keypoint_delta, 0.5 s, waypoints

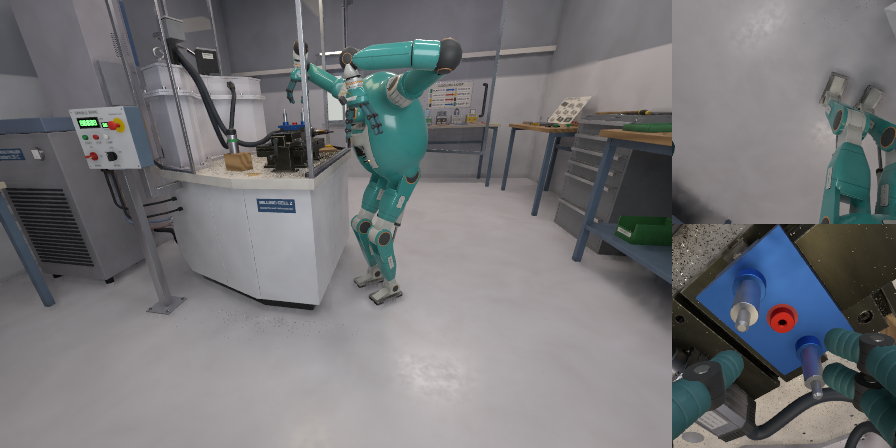R -198 -73 1592, -19 97 17, -74 -3 -68, 47, tips 0 -33 146, 12 31 147, -12 31 147. L 93 67 1061, 16 99 0, -66 11 75, 126, tips 0 75 145, 12 -74 147, -12 -74 147. Base. Camera 1067, -2 37 93, 100 4 0

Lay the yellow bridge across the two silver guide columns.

R453527695573503477491503531t500487500i500512500m500513500 L500500500500500500500500500 B500500500
